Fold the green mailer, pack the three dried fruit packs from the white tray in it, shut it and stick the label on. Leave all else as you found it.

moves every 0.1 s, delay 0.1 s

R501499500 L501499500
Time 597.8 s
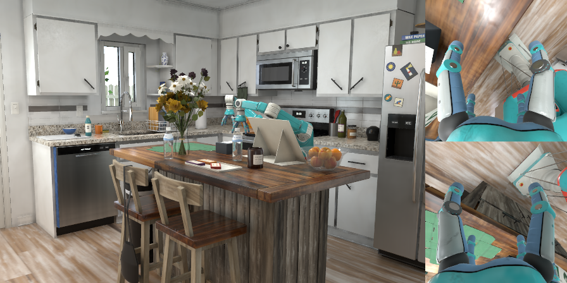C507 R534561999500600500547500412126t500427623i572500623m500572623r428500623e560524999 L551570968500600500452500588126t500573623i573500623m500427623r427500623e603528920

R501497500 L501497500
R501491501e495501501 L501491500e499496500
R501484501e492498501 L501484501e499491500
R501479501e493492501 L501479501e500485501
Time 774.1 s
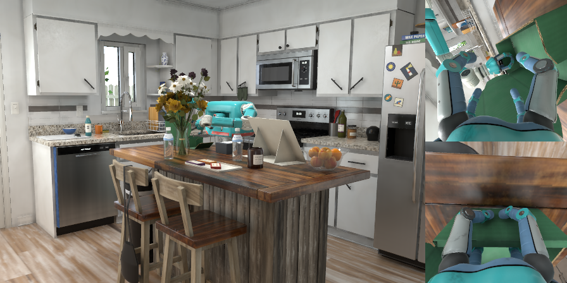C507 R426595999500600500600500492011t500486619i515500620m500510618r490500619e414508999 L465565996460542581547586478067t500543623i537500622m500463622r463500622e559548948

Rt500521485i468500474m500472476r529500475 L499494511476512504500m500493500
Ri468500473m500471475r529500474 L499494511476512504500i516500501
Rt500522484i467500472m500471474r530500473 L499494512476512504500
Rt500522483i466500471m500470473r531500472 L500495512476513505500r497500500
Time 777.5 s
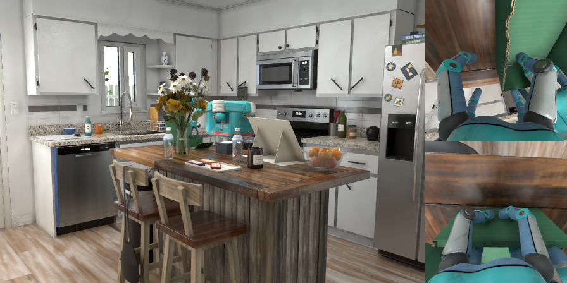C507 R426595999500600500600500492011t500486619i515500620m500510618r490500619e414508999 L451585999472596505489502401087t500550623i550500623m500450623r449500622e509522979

L502511498
L502513498
L501515497
L501516497r505500503
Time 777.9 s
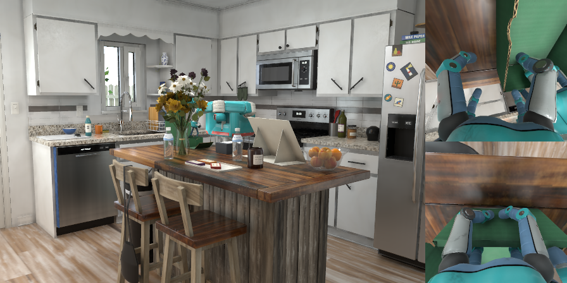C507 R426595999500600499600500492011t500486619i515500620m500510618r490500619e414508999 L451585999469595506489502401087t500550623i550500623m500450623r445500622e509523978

L501516496r507500503
Lr509500504
Lr511500504
Lr513500504
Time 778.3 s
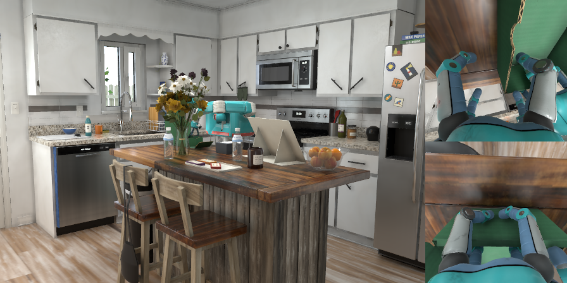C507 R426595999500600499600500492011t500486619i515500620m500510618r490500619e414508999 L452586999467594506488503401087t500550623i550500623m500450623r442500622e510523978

Lr514500504
Lr516500504
Lr517500504
L499515495r518500503
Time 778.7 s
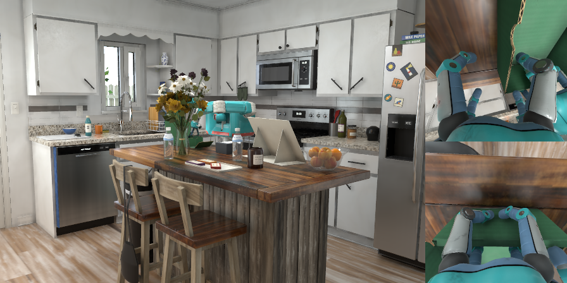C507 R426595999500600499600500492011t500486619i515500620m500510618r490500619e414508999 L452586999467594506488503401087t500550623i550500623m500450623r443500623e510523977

Lr519500503
Lr520500503
Lr521500503
L500516496r522500502
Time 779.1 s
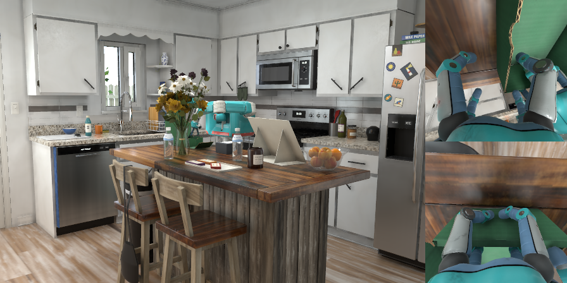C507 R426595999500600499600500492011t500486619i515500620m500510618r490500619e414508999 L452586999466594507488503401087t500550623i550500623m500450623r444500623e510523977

L500516496r522500502
Rt500521485i468500474m500471475r529500474 Lr523500502
R500501500t500518488i471500479m500475480r526500479 Lr524500502
R500502500t500515490i474500482m500478483r523500482 Lr525500501
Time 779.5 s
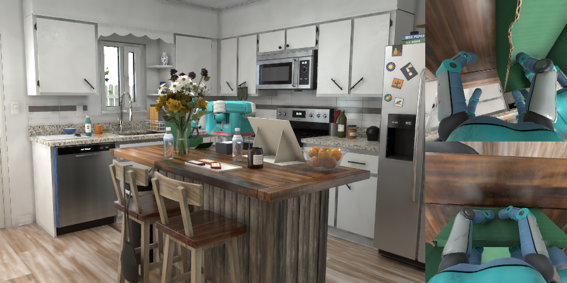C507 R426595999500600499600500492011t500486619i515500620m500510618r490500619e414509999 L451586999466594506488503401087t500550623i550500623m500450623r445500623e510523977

R500503500t500514491i477500484m500480485r521500484
Rt500513492i478500486m500481487r519500486 Lr526500501
R500505500t500512493i480500487m500483488r518500487 Lr526500501
Rt500511493i480500488m500484489r517500488 Lr527500501
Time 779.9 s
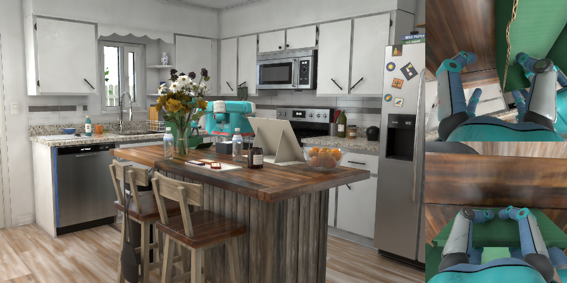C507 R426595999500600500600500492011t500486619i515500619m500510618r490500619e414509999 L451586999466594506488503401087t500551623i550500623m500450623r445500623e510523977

R500506500t500511494i481500489r517500489 Lr528500500
Rt500510494m500485490r516500489
Lr529500500
Ri482500490r516500490 Lr529500500
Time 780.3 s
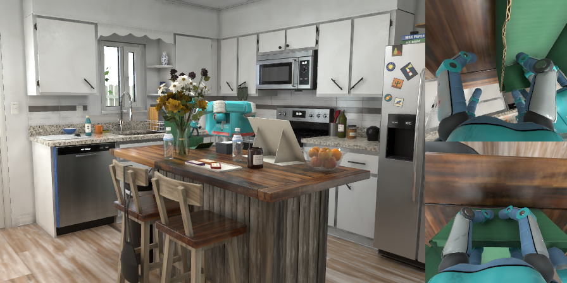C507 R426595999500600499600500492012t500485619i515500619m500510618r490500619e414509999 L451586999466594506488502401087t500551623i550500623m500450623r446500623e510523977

Rt500510495m500486491r515500490 Lr530500500
hold
Ri483500490 Lr531500499
hold
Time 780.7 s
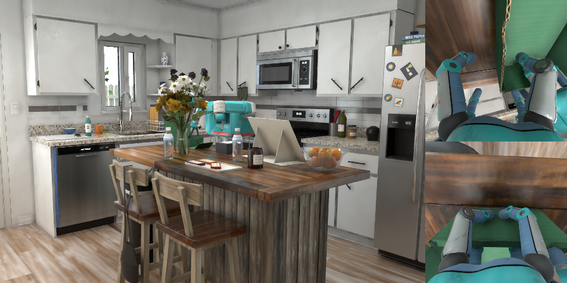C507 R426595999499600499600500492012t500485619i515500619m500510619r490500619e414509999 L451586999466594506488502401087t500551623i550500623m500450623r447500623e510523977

Rt500509495i484500491m500487492r514500491 Lr531500499
R500504501t500504498i490500496m500494496r507500496 L502517496r532500499
R500502501t500496502i502500502m500506502r494500502 L502518496
R500501501t500491504i508500504m500513505r487500504 Lr532500498
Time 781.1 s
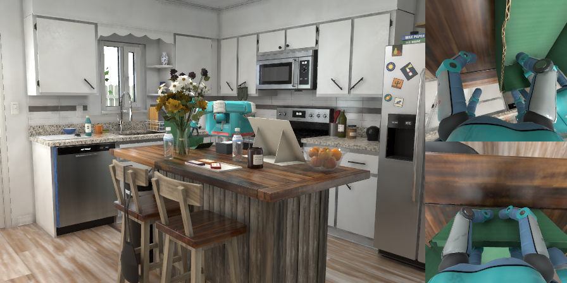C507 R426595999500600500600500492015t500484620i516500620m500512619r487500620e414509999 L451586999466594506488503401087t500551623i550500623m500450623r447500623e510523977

R499500501t500490504i510500504m500514505r486500504 L503518496r532500498
R498498501i510500504m500513504r487500504
Ri504500501m500505501r494500501 L503518496r533500498
R498498500t500499500r499500500
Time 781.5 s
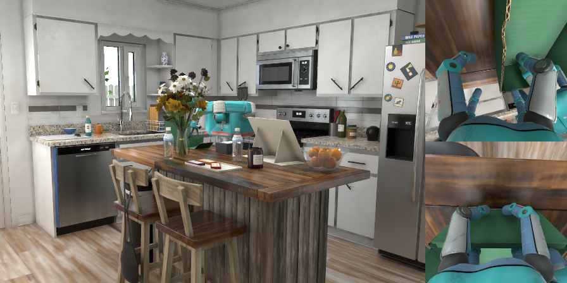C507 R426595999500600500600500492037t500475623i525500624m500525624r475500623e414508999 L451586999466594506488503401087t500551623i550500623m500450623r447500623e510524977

R498499500t500501500
Rr501500500
Rm500499500 Lr534500497
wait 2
R498500501 L503518496
R497500502 Lr535500497
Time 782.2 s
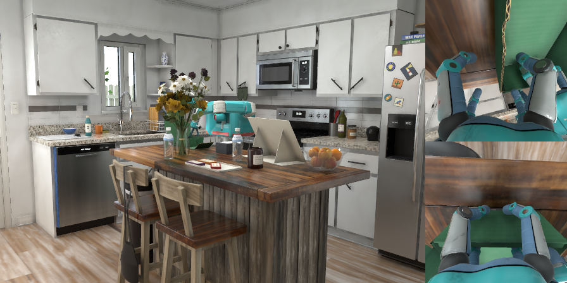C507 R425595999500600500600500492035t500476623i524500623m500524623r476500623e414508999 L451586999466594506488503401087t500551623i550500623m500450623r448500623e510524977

R496500502
R497500502
R497500502
hold
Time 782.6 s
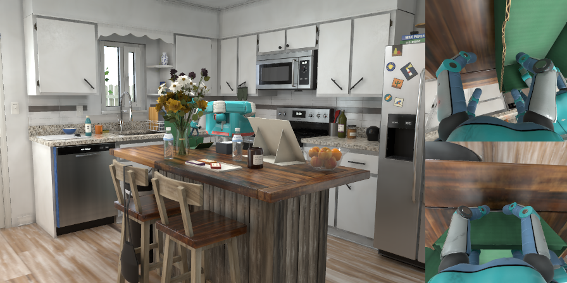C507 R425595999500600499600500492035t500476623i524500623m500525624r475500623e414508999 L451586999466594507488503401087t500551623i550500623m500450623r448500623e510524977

hold
Rm500499499
Rr502500500
hold
Rm500498499
R499500500r502500499 Lr536500496
R499500499
R500500498r502500499
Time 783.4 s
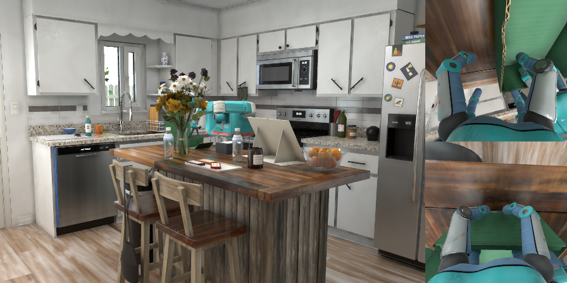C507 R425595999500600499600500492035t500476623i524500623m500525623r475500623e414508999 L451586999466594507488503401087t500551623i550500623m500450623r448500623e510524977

R501500498m500498500
L503516497
Rm500500501 L502513498
Rm500501500r499500500 L501509499
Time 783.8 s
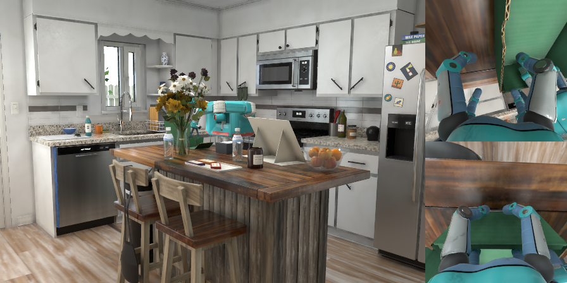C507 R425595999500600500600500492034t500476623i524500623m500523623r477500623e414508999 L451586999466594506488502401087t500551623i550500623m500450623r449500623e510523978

Rm500501500 L501504500
L502502501r532500496
L504500501r529500496
L501496501r494500501
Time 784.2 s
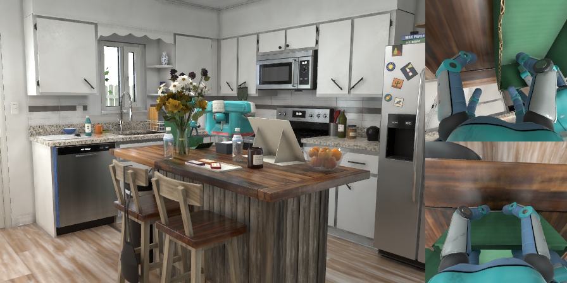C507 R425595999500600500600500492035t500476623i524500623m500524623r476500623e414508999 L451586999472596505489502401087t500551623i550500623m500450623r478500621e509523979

Lr475500503
Lr472500503
Lr480500500
hold
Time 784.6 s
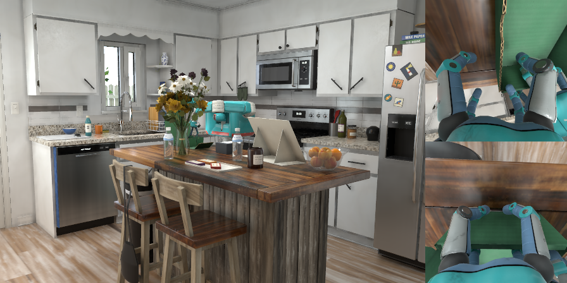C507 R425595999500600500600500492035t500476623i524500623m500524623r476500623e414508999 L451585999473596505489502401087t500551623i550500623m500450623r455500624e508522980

Lr494500499
R501499501
R502499501 Lr498500500
hold
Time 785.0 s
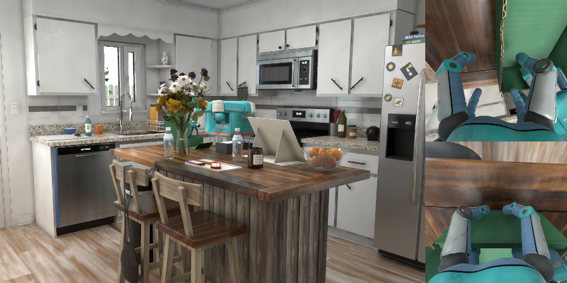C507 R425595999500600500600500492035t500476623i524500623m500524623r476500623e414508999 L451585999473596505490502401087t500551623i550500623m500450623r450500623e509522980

R501498501
hold
hold
R503499498t500492500i508500500m500508500r492500500 Lt500492500i491500500m500508500r509500500
R505499495t500483500i516500500m500516500r484500500 L501497501t500488500i488500500m500512500r512500500
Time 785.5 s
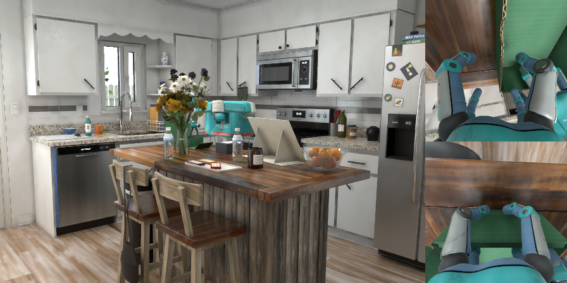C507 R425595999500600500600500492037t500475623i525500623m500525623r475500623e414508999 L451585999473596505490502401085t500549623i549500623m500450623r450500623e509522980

R505499496t500478500i521500500m500522500r479500500 L502487501i488500500r512500500
R503496499i517500500m500517500r483500500 L503476501t500489500i488500500m500512500r512500500
R502485501 L504469497501500500500t500488500i488500500m500512500r512500500
R502473502 L507469489503501501500t500496499i494500499m500506499r506500499
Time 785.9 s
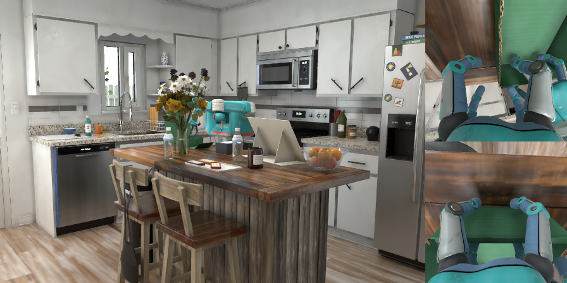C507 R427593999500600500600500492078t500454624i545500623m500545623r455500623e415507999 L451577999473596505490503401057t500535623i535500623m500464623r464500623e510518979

R502466502 L512475473506501502500t500484495i477500492m500523492r523500492
R504466500 L516481459508501502500t500497500i497500500m500504500r504500500
R509471494 L518485452509502503500t500487496i483500494m500518494r517500494
R515478487 L518487452509502503500t500504502i507500503m500494503r494500503
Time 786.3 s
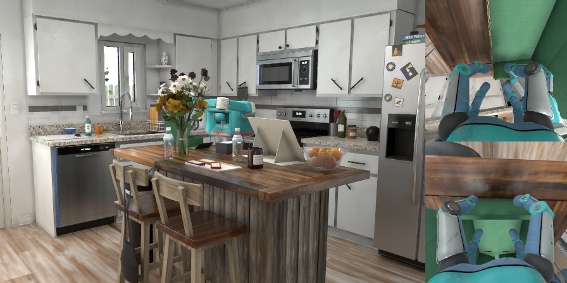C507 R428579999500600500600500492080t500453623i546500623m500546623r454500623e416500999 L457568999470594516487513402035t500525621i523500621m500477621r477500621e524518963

R521488480500501500500 L518489452509501503500
R524500478 L517493452508501502500i509500504r491500504e546507473
R518514483 L516500454506501500500i505500502
R510525490 L515507457504501499500t500501501
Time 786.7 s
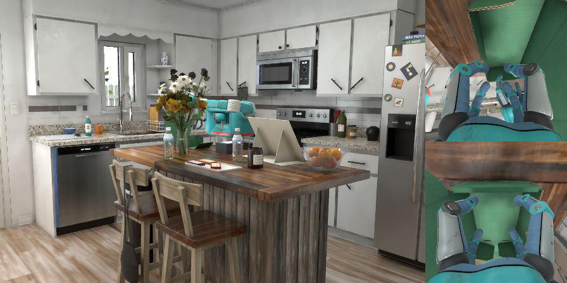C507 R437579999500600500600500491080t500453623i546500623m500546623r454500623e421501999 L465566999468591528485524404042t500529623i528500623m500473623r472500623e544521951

R504531496 L514512459503500498500
R502532498 L514514459502500498500
R502529499 L515516459502500497500
R502524500 L514517461
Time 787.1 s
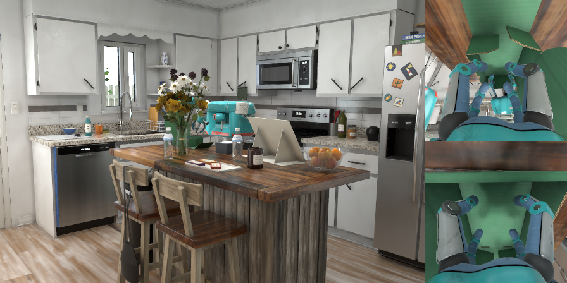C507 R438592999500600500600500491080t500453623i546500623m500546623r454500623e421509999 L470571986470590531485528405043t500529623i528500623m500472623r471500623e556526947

R501517500 L511522469501500498500
R500511500e502504495 L508528479
R500509501e502504495 L504533489
R501508501 L501533499
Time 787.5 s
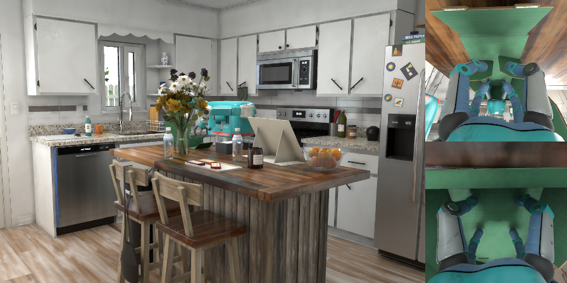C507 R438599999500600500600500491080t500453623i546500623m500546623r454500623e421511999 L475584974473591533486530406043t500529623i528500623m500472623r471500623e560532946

R501505502 L493524511
L485512519
L480504524500500500500
Rm500501501 L482500523
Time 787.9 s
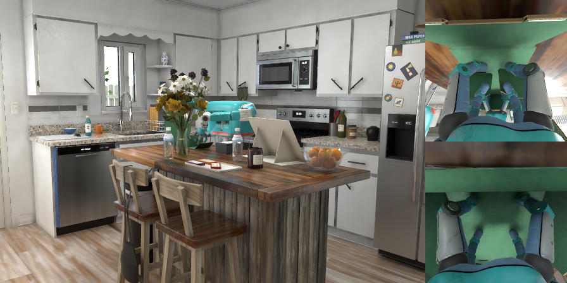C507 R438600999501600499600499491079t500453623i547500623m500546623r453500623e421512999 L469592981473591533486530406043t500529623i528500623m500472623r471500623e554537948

L493496510
L507492493
Rm500502501 L518487477501500501500
L525484468503500502500
